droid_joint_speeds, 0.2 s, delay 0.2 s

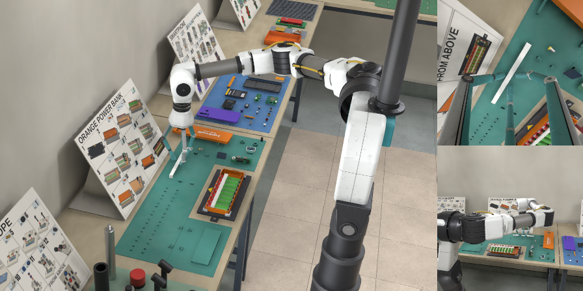R joints 73 49 -84 72 -99 79 22, 598 -305 22, 0 0 -100, -100 -3 0, 29, tips 0 -21 200, 18 11 200, -18 11 199. Torso joints 405. Base. Camera 65 1356 1227, 20 -81 -55, -96 -27 6

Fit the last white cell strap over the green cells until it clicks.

[0.00, 0.00, 0.00, 0.00, 0.00, 0.00, 0.00, 0.94, 0.000, 0.027, 0.000, -0.022, -0.013, 0.000, 0.017, -0.008, 0.000, 0.000, 0.000, 0.000, 0.00]
